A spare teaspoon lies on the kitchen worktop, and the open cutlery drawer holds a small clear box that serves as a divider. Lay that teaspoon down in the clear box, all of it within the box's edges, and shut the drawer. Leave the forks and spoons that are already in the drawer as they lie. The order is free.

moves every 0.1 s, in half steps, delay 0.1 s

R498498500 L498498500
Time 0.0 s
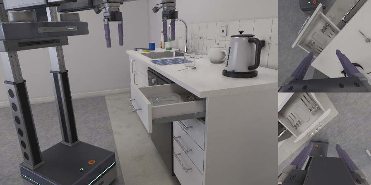C517 R474521496500600501446500416080e451458507 L541521534500600500554500584080e519458547

R499498490500502498500 L503498506500506498500
R501498474497504494500 L512498515499514494496
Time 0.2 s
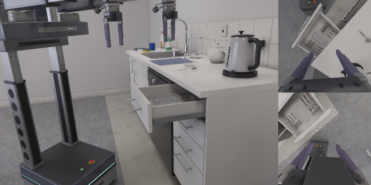C517 R474521495500600500446501416080e451458506 L541521534500600500555500584080e519458547

R502496453495508489500 L522496528501526490500
R502496433492510485500 L529496537502536488492
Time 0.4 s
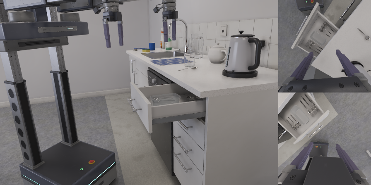C517 R474521490504600499444501417080e449458503 L543521536504600500562498578076e519458550

R500494417490514483500 L536494546504546483500
R498492403488516481500 L541494553508552481496
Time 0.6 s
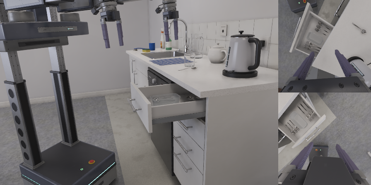C517 R474520481510599495440502420080e446458498 L547521541509600500574493567072e520458554

R493488398485516480500 L541492557510556481500
R489486397485516480500 L539490558512556480496
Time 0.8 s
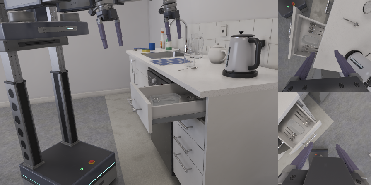C517 R474520473515598491436502423080e445458495 L550520545515599501582487555068e519458556

R485484397485516480500 L539488558516556480500
R483482397485516480500 L537486558518556480497
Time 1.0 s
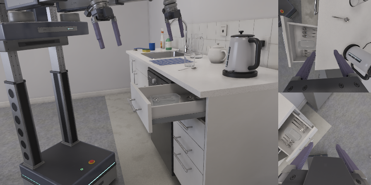C517 R473519462521597485432504427080e440458489 L555519552522598501591479537064e519458561

R477480398484516482500 L537484558520556481500
R474478401484514482500 L533484558522554481496
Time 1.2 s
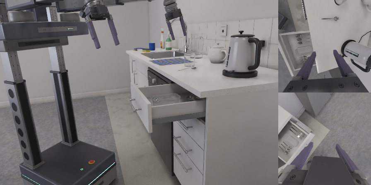C517 R471517451527594479428505431080e436458483 L559518558529596503594471516061e518458566

R470476401482514484500 L533482558524554483500
R464474404482516484500 L531480559526552483497
